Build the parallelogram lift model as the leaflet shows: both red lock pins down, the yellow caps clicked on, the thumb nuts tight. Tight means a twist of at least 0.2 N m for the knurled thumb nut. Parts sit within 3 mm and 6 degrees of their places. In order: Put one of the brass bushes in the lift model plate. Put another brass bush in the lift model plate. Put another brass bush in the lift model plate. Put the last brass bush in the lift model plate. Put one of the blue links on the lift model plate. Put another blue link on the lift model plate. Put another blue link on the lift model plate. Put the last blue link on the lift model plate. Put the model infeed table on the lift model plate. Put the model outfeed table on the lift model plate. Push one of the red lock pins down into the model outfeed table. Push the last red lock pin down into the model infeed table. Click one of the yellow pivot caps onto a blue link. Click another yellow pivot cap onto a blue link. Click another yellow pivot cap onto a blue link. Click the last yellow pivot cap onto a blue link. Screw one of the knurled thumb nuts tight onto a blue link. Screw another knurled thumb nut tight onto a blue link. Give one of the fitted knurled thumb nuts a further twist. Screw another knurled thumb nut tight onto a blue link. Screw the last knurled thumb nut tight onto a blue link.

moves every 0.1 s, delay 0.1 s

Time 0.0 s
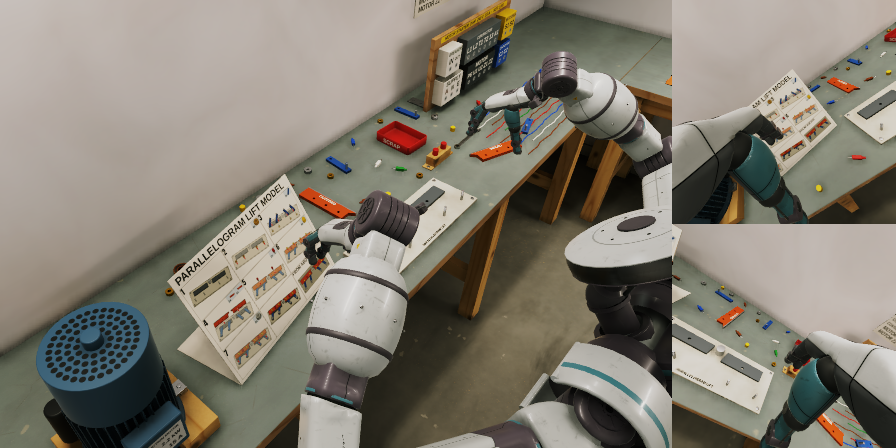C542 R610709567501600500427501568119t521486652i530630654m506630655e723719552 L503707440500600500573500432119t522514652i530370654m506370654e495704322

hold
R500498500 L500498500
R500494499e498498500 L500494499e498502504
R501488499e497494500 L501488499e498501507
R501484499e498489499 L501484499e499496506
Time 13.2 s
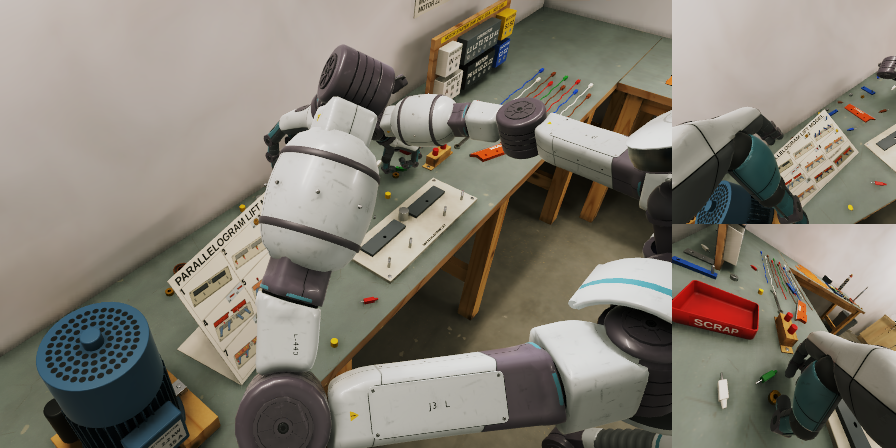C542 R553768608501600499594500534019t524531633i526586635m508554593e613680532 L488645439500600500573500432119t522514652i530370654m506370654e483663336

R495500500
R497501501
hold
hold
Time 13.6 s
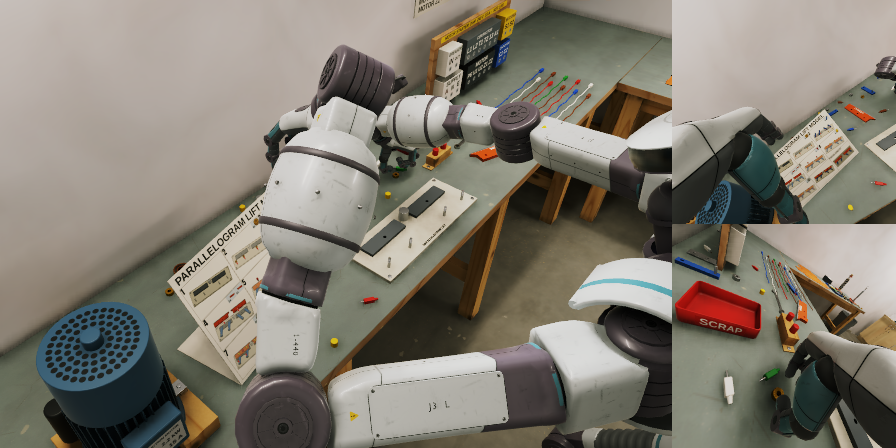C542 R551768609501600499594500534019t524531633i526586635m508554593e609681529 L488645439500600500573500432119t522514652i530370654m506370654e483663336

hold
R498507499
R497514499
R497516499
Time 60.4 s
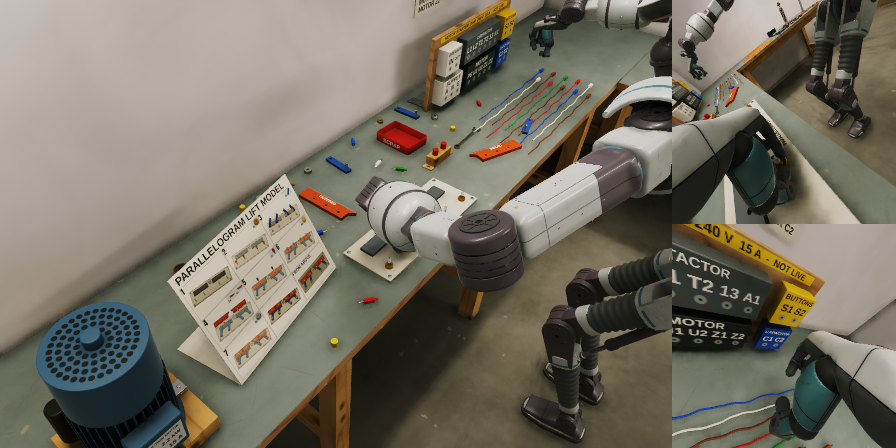C542 R702735764501600500480500598023t525528633i525589635m508554593e797660667 L552771523500600501418501443007t524462633i527425635m509445579e565670418

Lt500499500i500502500
L500503499t500500501i500499500
Lt500501500
Li499498501
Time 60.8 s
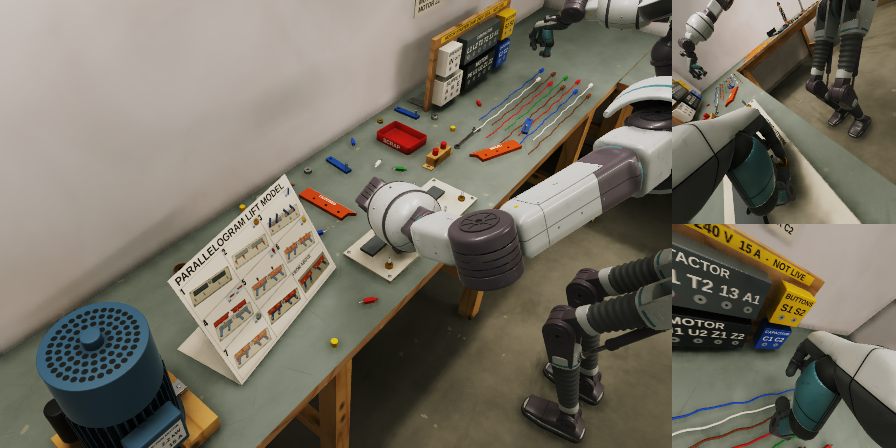C542 R702736764501600500480500598023t525528633i525589635m508554593e797660667 L552772523500600501418501443008t524463633i527425635m509445579e565670418

Lt500501500
Lt500503500i499496501
Lt501507501i499490501m500501504
Lt500509502i498488501m500501508
Lt500508501i498488501m500502509
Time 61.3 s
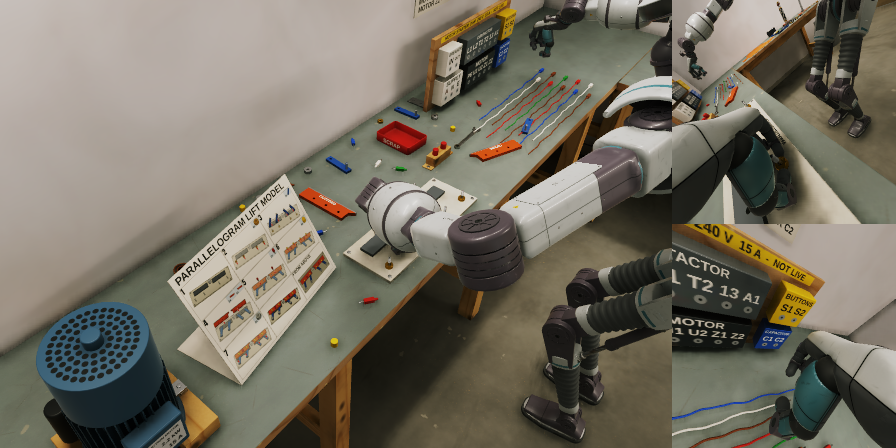C542 R702735764501600500480500598023t525528633i525589635m508554593e797660667 L552772523500600501418501443014t524467633i526420634m509445581e565670418

Li499491501m500500508
Lt500501500i499497501m500499507
Lt500499500i500501501
Lt500496499i500504500m500500499
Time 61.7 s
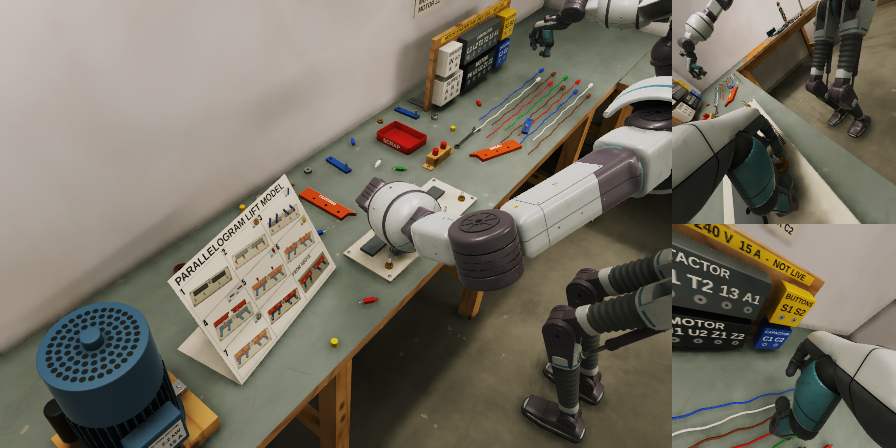C542 R702735764501600500480500598023t525528633i525589635m508554593e797660667 L552772523500600501418501443023t524472633i525412634m509446592e565670418

Lt501494499i501507499m500501496
R499500499t500502500i500498500 L499501500
R494500493500502500500t500501500i500499500 L499493500t500498500i500501500m500500499
R487501486500504500500t500503499i500497499m500500498 L500483500t499504501i499495501m500500503
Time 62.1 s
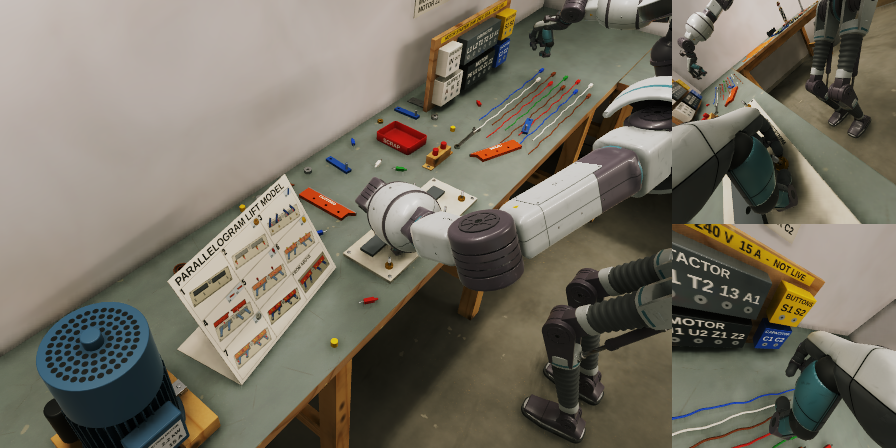C542 R701736763501600500480500598022t525529633i525588635m508554593e797660667 L552772523500600501418501443014t525467632i526419633m509446589e565670418

R478502476500506500500t499500500i500499500m500501500 L500472500500499500500t500507501i499492502m500499504
R471504467500509500500t499501500i500498500m500500499 L498465498500496500500t500506501
R464504460500511499500t500500501m500500501 L489463494500486500500
R460504455500512499500t500501500 L479466487500476499500
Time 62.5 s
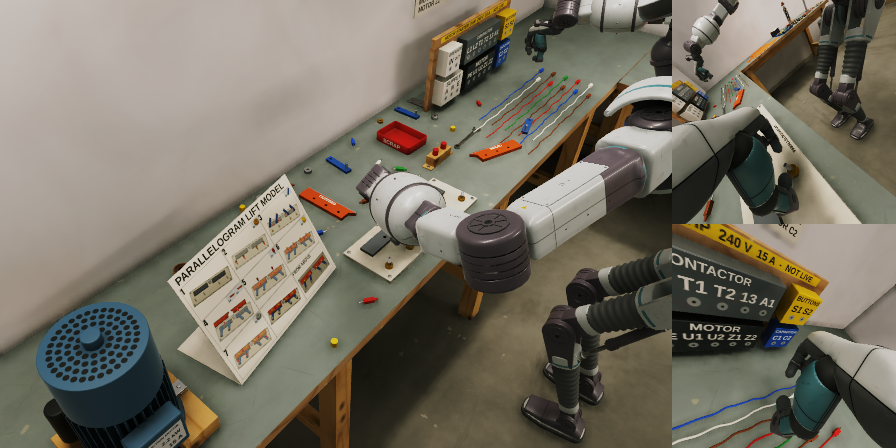C542 R692737752500600500491500600020t524530633i525586635m508555592e795660669 L551759523500600501420500440024t524473633i525411635m509445592e567668415

R458504453500513499500 L470467482500468499500
R458505453500513499500e466498518 L466467479500465499500
R458505453499513499500 L463467478500464500500
R458504454499512499500 L462469478500464500500
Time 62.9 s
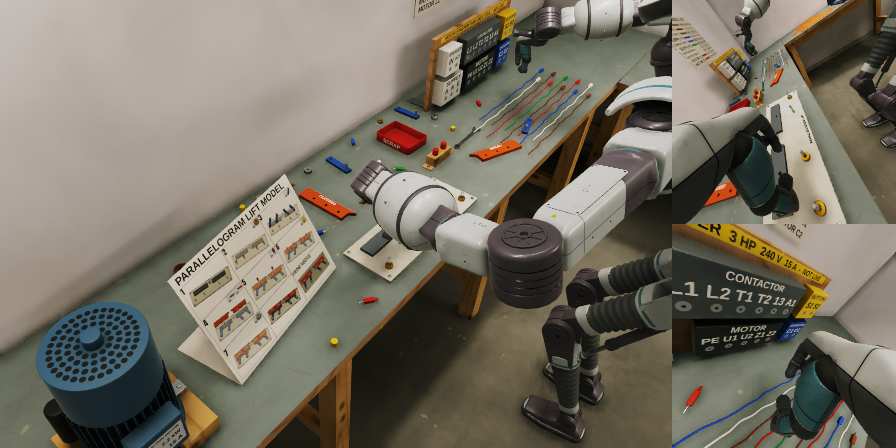C542 R676738736500600501507499600018t524531633i525585635m508554593e784660675 L540747516500600501450501414024t524473633i525411635m509445593e577663403

R458505453499508499500 L462469478500464500500
R458505454e459501514 L462469477500465500500
R458505453e457498513 L462469477500465500500e520495483
R458504453 L462469477500464501500e518497484
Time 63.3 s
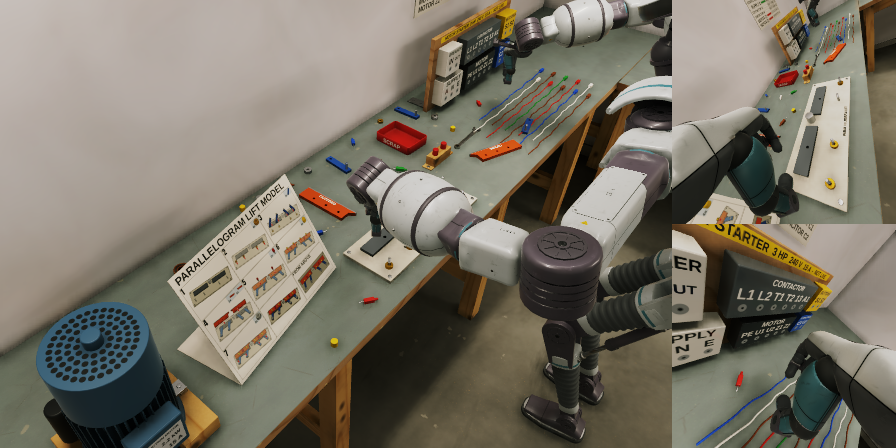C542 R657740714500600501519499598018t524531633i525585635m508554593e767661682 L522732506501600500505500400024t524473633i525411635m509445593e587659393

R459505453 L462471478500464501500e515498489
R458503454 L461468478500464501500e510498491
R457506455 L462470478500464500500
R455506457 L461469478499464501500
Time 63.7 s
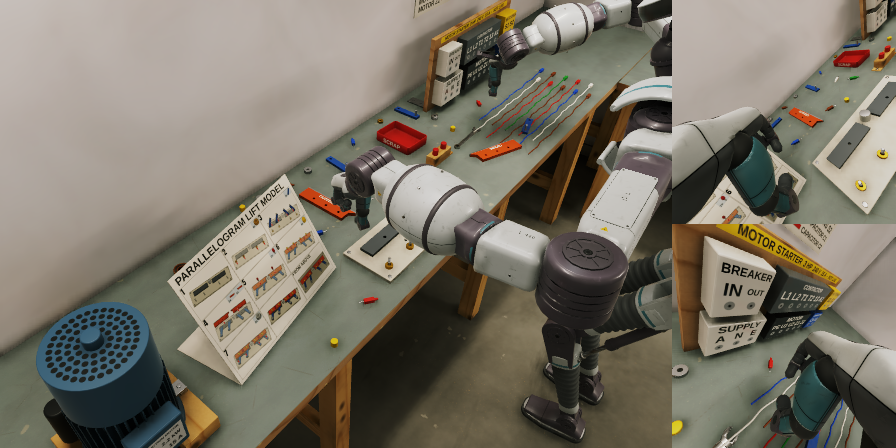C542 R639742695501600501519499598018t524531633i525585635m508554593e747660686 L507719497501600501555500416024t524473633i525411635m509445593e593658389

R452506462 L461471477499464501500
R449506467 L461470478499464501500
R445506473 L461470478498464500500
R442507481 L461469478498464500500
